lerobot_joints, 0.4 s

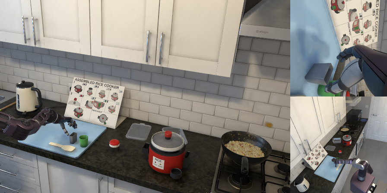R joints 49 29 -61 70 5 -57 27, 648 -225 86, 22 -52 -82, 96 26 9, 66, tips 13 0 105, 20 79 106, 6 79 106, -8 34 56, -18 33 50. Torso joints 855. Base. Camera -334 -1437 991, 76 52 -40, 58 -81 5
{"j1.pos": 48.7, "j2.pos": 29.1, "j3.pos": -61.2, "j4.pos": 70.1, "j5.pos": 5.4, "j6.pos": -56.8, "j7.pos": 26.9, "grip.pos": 82, "thumb_x.pos": 12.8, "thumb_y.pos": 0.1, "thumb_z.pos": 104.5, "index_x.pos": 20.1, "index_y.pos": 79.3, "index_z.pos": 105.6, "middle_x.pos": 5.5, "middle_y.pos": 78.9, "middle_z.pos": 105.6, "ring_x.pos": -8.0, "ring_y.pos": 33.7, "ring_z.pos": 55.5, "little_x.pos": -18.2, "little_y.pos": 33.1, "little_z.pos": 49.7, "t1.pos": 854.9, "forward.pos": 0.0, "left.pos": 0.0, "turn_left.pos": 0.0}

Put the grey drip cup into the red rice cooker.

{"j1.pos": 47.4, "j2.pos": 26.6, "j3.pos": -61.2, "j4.pos": 62.2, "j5.pos": 2.7, "j6.pos": -50.6, "j7.pos": 28.4, "grip.pos": 68, "thumb_x.pos": 12.9, "thumb_y.pos": 6.9, "thumb_z.pos": 104.6, "index_x.pos": 19.8, "index_y.pos": 73.4, "index_z.pos": 105.6, "middle_x.pos": 5.5, "middle_y.pos": 73.9, "middle_z.pos": 105.6, "ring_x.pos": -9.0, "ring_y.pos": 33.6, "ring_z.pos": 55.7, "little_x.pos": -17.9, "little_y.pos": 33.1, "little_z.pos": 49.1, "t1.pos": 855.0, "forward.pos": 0.0, "left.pos": 0.0, "turn_left.pos": 0.0}
